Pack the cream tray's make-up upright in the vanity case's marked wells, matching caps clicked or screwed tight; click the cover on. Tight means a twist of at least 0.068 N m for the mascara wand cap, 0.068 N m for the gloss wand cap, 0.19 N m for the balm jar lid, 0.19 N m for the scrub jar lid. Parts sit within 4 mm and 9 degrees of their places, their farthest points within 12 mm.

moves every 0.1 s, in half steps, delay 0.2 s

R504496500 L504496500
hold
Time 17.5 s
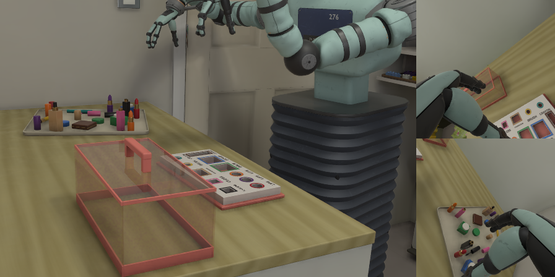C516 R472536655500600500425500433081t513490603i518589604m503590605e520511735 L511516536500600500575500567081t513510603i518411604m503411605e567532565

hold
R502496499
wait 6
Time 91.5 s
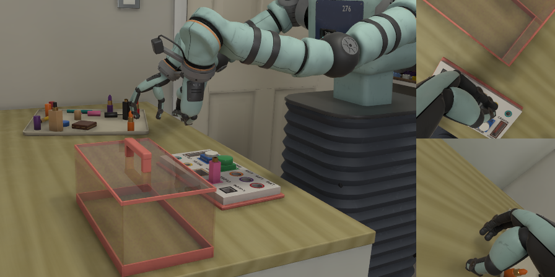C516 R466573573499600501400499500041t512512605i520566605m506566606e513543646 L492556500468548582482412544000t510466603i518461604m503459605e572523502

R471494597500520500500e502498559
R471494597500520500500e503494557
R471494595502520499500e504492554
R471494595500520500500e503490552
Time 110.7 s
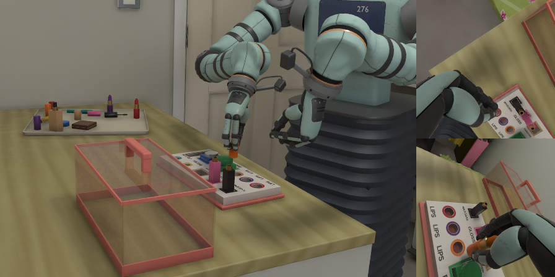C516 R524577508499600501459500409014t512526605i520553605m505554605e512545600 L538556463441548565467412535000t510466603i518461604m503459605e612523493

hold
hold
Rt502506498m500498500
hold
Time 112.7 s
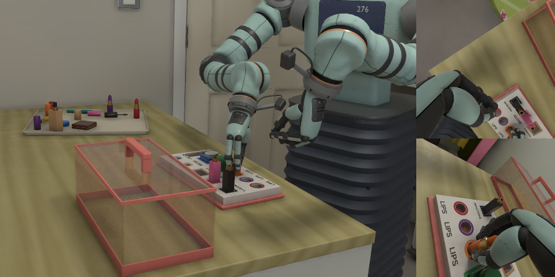C516 R524586507501600499460500408015t513526604i520552605m505554605e513548601 L538556463441548565467412535000t510466603i518461604m503459605e612523493

hold
hold
Li500499500
Rt500503499i499498499m500499500
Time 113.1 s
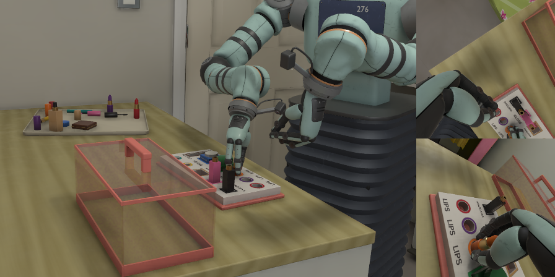C516 R524588507501600499460499408015t513526604i520552605m505554605e513549602 L538556463441548565467412535000t510466603i518461605m503459605e612523493

Rt500501500i500499500 Lt501497499
Rt500499500i500501500m500501500
R501494502t500499500i500501500m500502500
Rt500498500i500502500m500502500
R501494502t500497500i500503500m500503500
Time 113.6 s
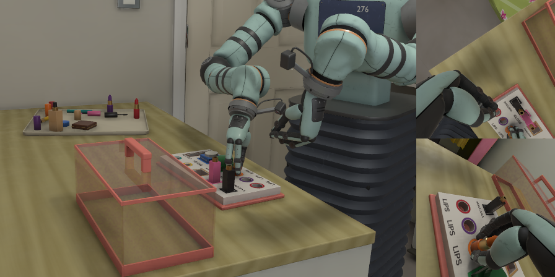C516 R524588507500600499460499408017t513525604i521553605m505554605e513548602 L538556463441548565467412535000t510466603i518461604m503459605e612523493

R501490502t500494500i500507500m500506500
R501472504t500489500i500511500m500511500
R500452504i500510500m500509500e484480493
R494432513500504500500t500493500e478472498
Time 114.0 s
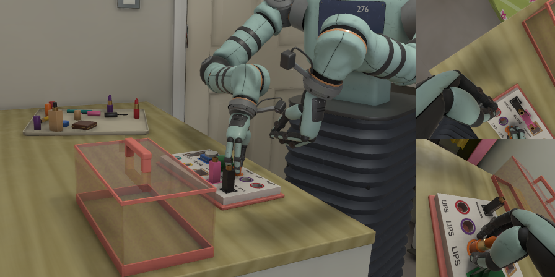C516 R524586507500600499460499408026t513520604i520558605m505559605e513548601 L538556463441548565467412535000t510466603i518461604m503459605e612523493

R485424527500508500500
R468448555502516499500 Lt501498499
R452482581502524499500
R446496592500526500500
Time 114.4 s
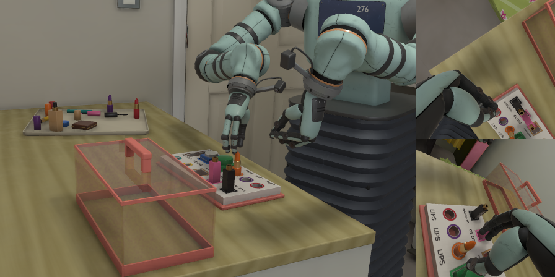C516 R522572512500600498456499410042t512512604i520567605m505567605e507543605 L538556463441548565467412535000t510466603i518461604m503459605e612523493

R445498595500528500500
R444500593502528499500
R445500590502528499500
R446500592502528499500
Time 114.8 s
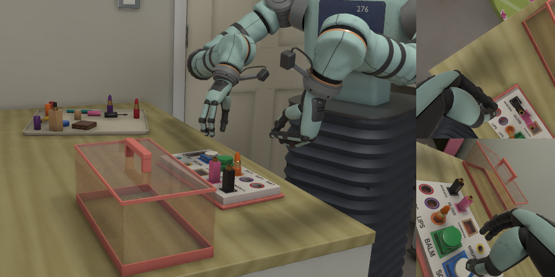C516 R509571531501600498439499421042t512512604i520567605m505567605e502545623 L538556463441548565467412535000t510466603i518461604m503459605e612523493

R446500592503528501500
R446498592503528501500
R446498592502528499500
R446500592502528499500
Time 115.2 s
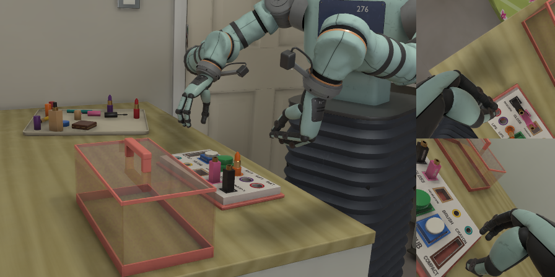C516 R497572551500600498424499436042t512512604i520567605m505567605e500543641 L538556463441548565467412535000t510466603i518461604m503459605e612523493

R446500592503528501500
R445498590501528502500e503462574
R445498590500528500500
R448498591502528499500
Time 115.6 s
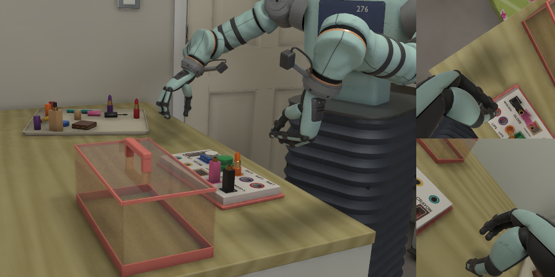C516 R484572571500600499412500453042t512512604i520567605m505567605e500536659 L538556463441548565467412535000t510466603i518461604m503459605e612523493

R448498591503528501500
R447496589503528501500
R447496589502528499500
R447498589500528500500
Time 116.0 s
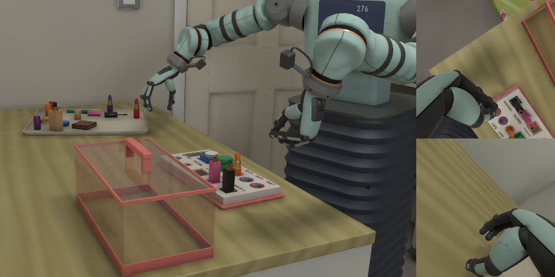C516 R471572591500600499404500473042t512512604i520567605m505567605e503526674 L538556464441548565467412535000t510466603i518461604m503459605e612523493

R447496589501526502500
R449496589503526501500
R449496589503528501500
R447498589501528502500
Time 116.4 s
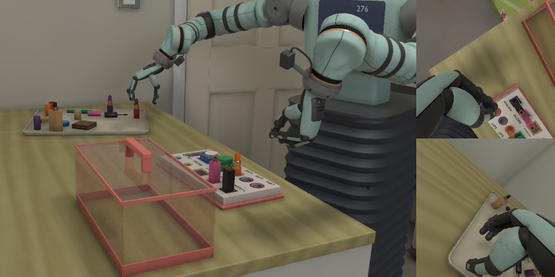C516 R459572610501600499400501493042t512512604i520567605m505567605e507517684 L538556464441548565467412535000t510466603i518461604m503459605e612523494

R448498591501528502500
R448496591503528501500e512494515
R449496589503528501500
R449498589502528499500
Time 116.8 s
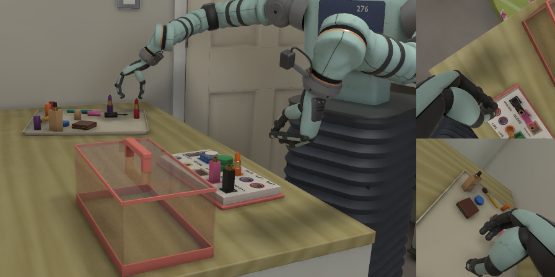C516 R446572630500600499401501515042t512512604i520567605m505567605e511512689 L538556464441548565467412535000t510466603i518461604m503459605e612523493

R447496589503526501500
R451498588501526502500
R455498582501526502500
R465504565503520501500
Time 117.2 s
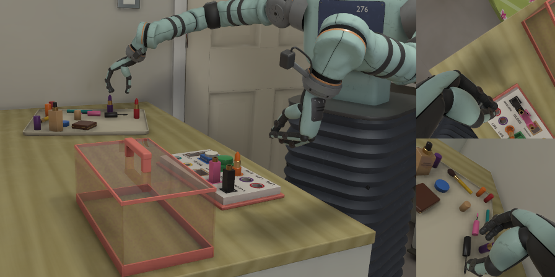C516 R433572650501600499406501535042t512512604i520567605m505567605e511512690 L538556464441548565467412535000t510466603i518461605m503459605e612523493

R476512544503514501500 Lt501497500
R489508521
hold
R504496500500500500500
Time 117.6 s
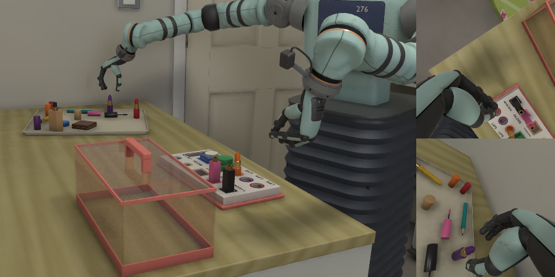C516 R426574662501600500412501547042t512512604i520567605m505567605e510514689 L538556464441548565467412535000t510466603i518461605m503459605e612523493

hold
hold
hold
hold
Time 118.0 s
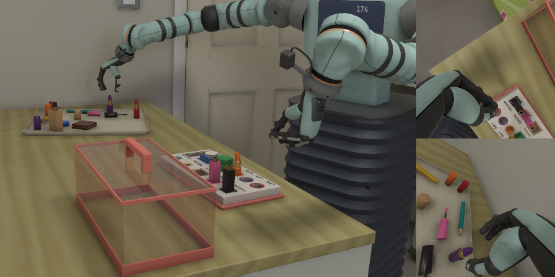C516 R426574663501600500412501547042t512512604i520567605m505567605e510514689 L538556464441548565467412535000t510466603i518460605m503458605e612523493

R504496499
hold
R504496499
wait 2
R503516501t500504500i500497500m500497500
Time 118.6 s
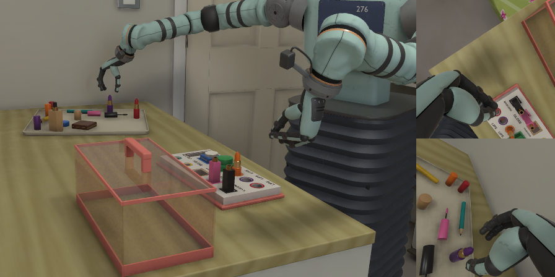C516 R426574662501600500412501547042t512512604i520567605m505567605e510515689 L538556464441548565467412535000t510465603i518460605m503458605e612523493

R503540501t500509500i500491500m500492500
R504552499501500502500t500512500i500488500m500488500
R504552500t500512500i499488500m500488500
R503538501t500503499i499498499m500499499
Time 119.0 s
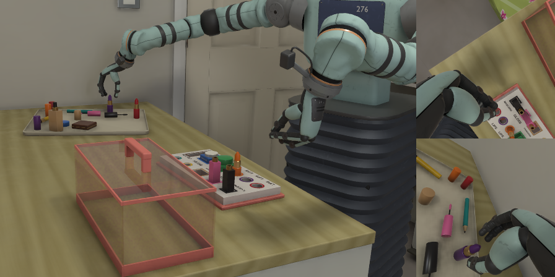C516 R426582662500600500412500547028t513519605i521559605m505560605e510520687 L538556464441548565467412535000t510465603i518460605m503458605e612523493

R503522501t500499500i500498500m500499500
R504510499t500499500
Rt501504500i500496500m500496500 Li499501499
Rt501507499i499496499m500496499
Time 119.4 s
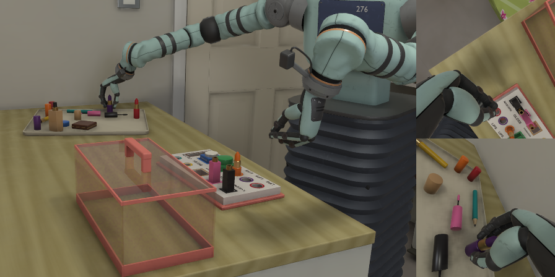C516 R426589662500600500412500547020t512523604i520554605m505556605e511524686 L538556464441548565467412535000t510465603i518460605m503458605e612523493

Rt500503500i500498500m500497500
R503490501t500502499m500499499 Lt502497499i500499500
R504470499t500505498i500497499m500498499 Lt502497499
R509448490500498500500
